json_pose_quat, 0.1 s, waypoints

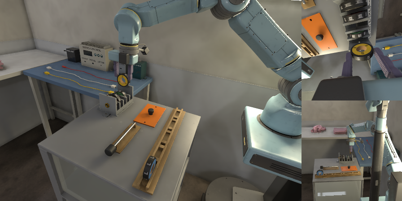R 655 218 120, 0 0 -100, 100 0 0, 49. Base. Camera 348 728 356, 33 -81 -49, -91 -41 8
{"arm": {"position": [0.655, 0.218, 0.120], "rotation": [0.000, 0.706, 0.708, 0.002], "gripper": 0.049}, "base": [0.000, 0.000, 0.000]}

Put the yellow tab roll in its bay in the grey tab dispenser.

{"arm": {"position": [0.655, 0.220, 0.093], "rotation": [0.000, 0.709, 0.705, 0.002], "gripper": 0.043}}
